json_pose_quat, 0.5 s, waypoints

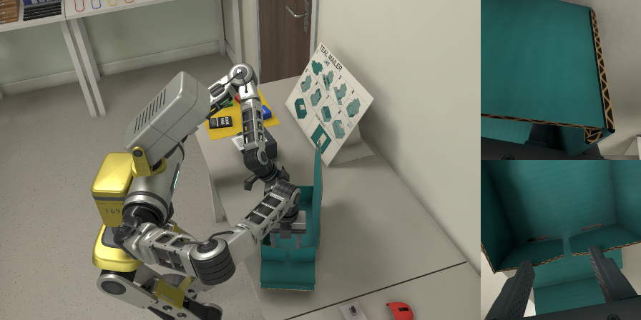R 440 -120 85, 0 0 -100, 100 1 0, 59. L 449 124 27, 53 6 -85, 0 100 7, 13. Base. Camera 460 -965 1187, -11 73 -67, 99 10 -6
{"right": {"position": [0.440, -0.120, 0.085], "rotation": [0.001, 0.703, 0.711, -0.001], "gripper": 0.059}, "left": {"position": [0.449, 0.124, 0.027], "rotation": [0.276, 0.009, 0.961, 0.036], "gripper": 0.013}, "base": [0.000, 0.000, 0.000]}

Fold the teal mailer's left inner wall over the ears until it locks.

{"right": {"position": [0.443, -0.120, 0.082], "rotation": [0.000, 0.702, 0.712, 0.000]}, "left": {"position": [0.451, 0.125, 0.012], "rotation": [0.275, 0.006, 0.960, 0.049], "gripper": 0.011}}
